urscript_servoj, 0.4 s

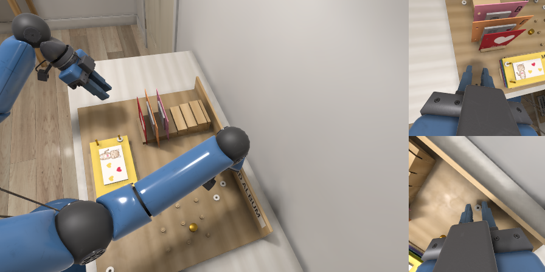R joints -15 43 57 10 -85 -35, 698 -12 52, 20 24 -95, 77 -64 0, 24. L joints 27 -9 141 26 -105 -34, 415 282 124, 54 -20 -82, -34 -94 0, 24. Torso joints 622. Base. Camera 444 -284 692, 30 49 -82, 93 -34 14
servoj([-0.2555, 0.7485, 0.9966, 0.1829, -1.4869, -0.6069]) # right
rq_move(190) # right
servoj([0.4768, -0.1579, 2.4589, 0.4546, -1.8282, -0.6007]) # left
rq_move(190) # left
set_torso([0.622])
set_base([0.000, 0.000, 0.0000])

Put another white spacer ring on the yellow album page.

servoj([-0.2595, 0.7443, 0.9336, 0.1832, -1.4200, -0.6149]) # right
